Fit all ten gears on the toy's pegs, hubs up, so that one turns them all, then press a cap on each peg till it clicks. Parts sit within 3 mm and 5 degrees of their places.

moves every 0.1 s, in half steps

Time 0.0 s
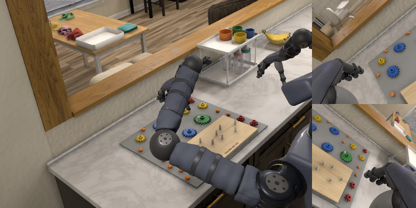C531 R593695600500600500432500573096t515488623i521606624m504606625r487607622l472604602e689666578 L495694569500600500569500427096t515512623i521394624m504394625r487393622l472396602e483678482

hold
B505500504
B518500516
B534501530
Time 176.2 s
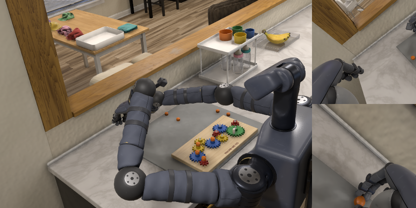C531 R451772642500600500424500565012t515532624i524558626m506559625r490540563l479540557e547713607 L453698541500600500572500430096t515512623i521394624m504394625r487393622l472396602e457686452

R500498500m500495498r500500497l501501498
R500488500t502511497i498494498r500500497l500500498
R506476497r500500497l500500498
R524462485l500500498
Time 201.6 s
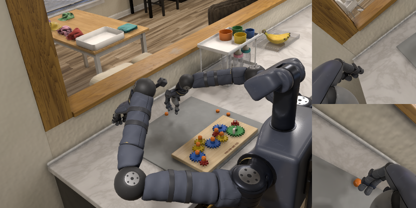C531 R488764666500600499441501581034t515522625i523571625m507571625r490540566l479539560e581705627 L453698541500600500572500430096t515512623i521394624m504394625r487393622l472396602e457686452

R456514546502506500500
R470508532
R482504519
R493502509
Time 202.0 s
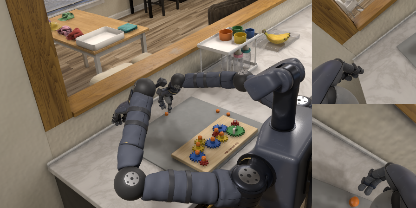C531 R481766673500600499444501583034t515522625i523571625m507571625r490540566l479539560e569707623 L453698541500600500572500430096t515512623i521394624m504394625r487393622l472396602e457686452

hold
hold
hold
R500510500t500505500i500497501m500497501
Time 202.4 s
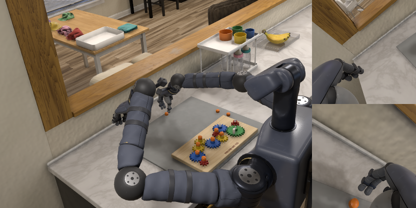C531 R481766673500600500443500582034t515522625i523571625m507571625r490540566l479539560e569708623 L453698541500600500572500430096t515512623i521394624m504394625r487393622l472396602e457686452

R500520500i500496501m500496501
R500526500t499505500i500495500m500495500
R500524500t499505500i500493500m500494500
R500518500t500505500i500493500m500494500
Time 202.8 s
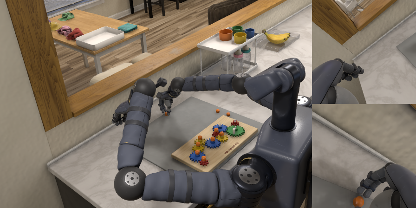C531 R481771674500600500443500582020t515529625i523564626m507564626r490540566l479539560e568710622 L453698541500600500572500430096t515512623i521394624m504394625r487393622l472396602e457686452

R500510500t500505500i500494500m500494500
Rt500505500i500493500m500494500
Rt500500499i500493500m500497500
Rt500503499i500497499m500498499
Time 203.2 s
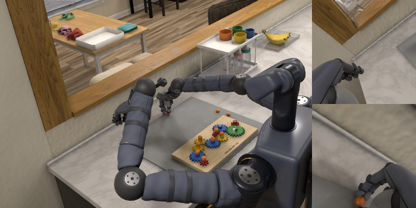C531 R481772674500600500443500583014t515530625i524557627m507560626r490540566l479539560e568711622 L453698541500600500572500430096t515512623i521394624m504394625r487393622l472396602e457686452

R500502500t501509498i499497498m499497498r500500498l500500499
Rt501513497i499497498m499496498r500500497l500500497
Rt501510497i499497498m500497498r500500497l501500497
Rr500500497
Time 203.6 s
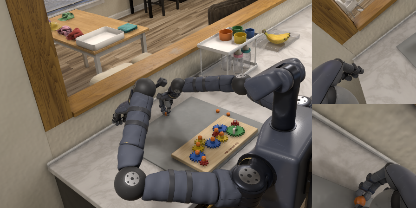C531 R481772674500600500443500583012t515533624i524559625m506560625r490540563l479539557e568711622 L453698541500600500572500430096t515512623i521394624m504394625r487393622l472396602e457686452

Rr500500497l501501497
Rr500500497
hold
R502498500i499495499m499496499r500500497l500500498
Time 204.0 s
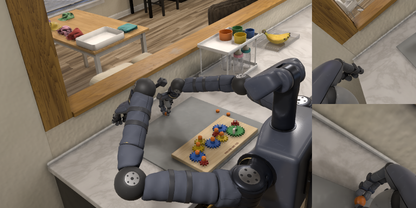C531 R481772674500600500443500582012t515533624i524559625m507560625r490540560l479540554e568711622 L453698541500600500572500430096t515512623i521394624m504394625r487393622l472396602e457686452

R502490500t501509498l500500498
R504480497r500501498
R517466488m500495498r500501498l500501499
R533458475l500501499
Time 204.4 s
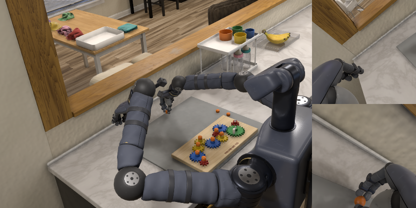C531 R483767672500600500443500582012t515533624i524559626m506560625r491541557l479541552e571708624 L453698541500600500572500430096t515512623i521394624m504394625r487393622l472396602e457686452

R557462458500502500500t501510497r499501499
R573472446i499494498l500501499
R583480438500502500500t501512497m500495498r499502499
R584484436498504500500
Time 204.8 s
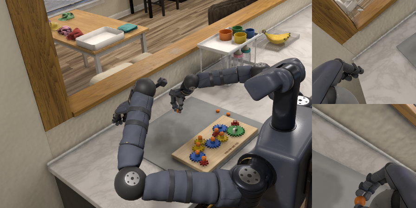C531 R498761660500600501445499583011t515533624i524559626m506560625r490542556l478542551e590703630 L453698541500600500572500430096t515512623i521394624m504394625r487393622l472396602e457686452

R582488436
R582488436
R584488436500502498500
R584488436
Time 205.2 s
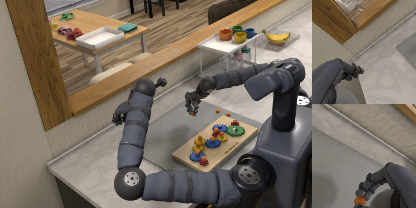C531 R516759647499600501446499584011t515533625i524559626m506560625r490543556l478542551e608702631 L453698541500600500572500430096t515512623i521394624m504394625r487393622l472396602e457686452

R582488436498502500500
R582488436498502500500e575494488
R581488439498502498500e567492485
R575488443
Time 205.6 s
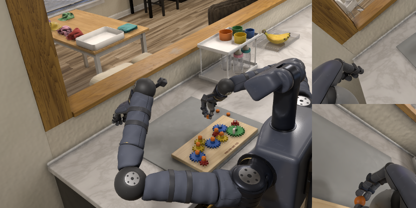C531 R533756633499600500448499585011t515533625i524559626m506560625r490543556l478542551e625701629 L453698541500600500572500430096t515512623i521394624m504394625r487393622l472396602e457686453

R564490451498502498500
R551492461
R535496473
R520498485
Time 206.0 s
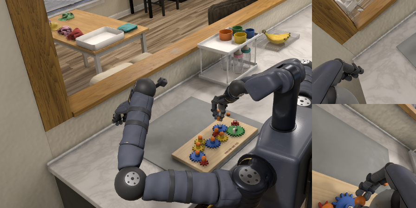C531 R543754626499600500448499586011t515533625i524559626m506560625r490543556l478542551e635702625 L453698541500600500572500430096t515512623i521394624m504394625r487393622l472396602e457687453

R509500493
hold
R500500500
hold
hold
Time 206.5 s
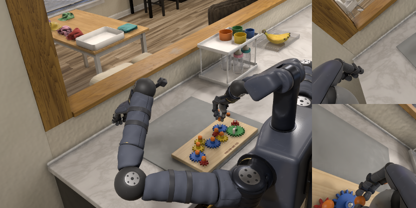C531 R544754625500600500448500586011t515533625i524559626m506560625r490543556l478542551e636702625 L453698541500600500572500430096t515512623i521394624m504394625r487393622l472396602e457687453

R500508498
R499518496
R499524496
R500524498
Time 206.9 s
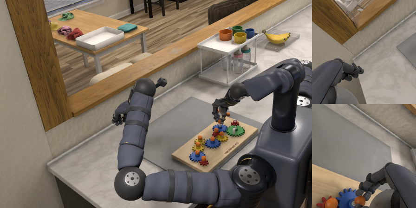C531 R544758625500600500448500586011t515533625i524559626m506560625r490543556l478542551e635703625 L453698541500600500572500430096t515512623i521394624m504394625r487393622l472396602e457687453

R500520500
R500514500
R500510500
R500510500
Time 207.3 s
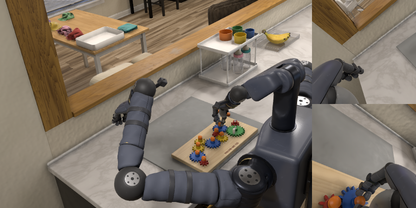C531 R544761625500600500448500586011t515533625i524559626m506560625r490543556l478542551e635703625 L453698541500600500572500430096t515512623i521394624m504394625r487393622l472396602e457687453

hold
hold
Rt500509497i499495498m500496498
R500500500t500503499i500498499m500499499
Rt500499500i500501500m500501500
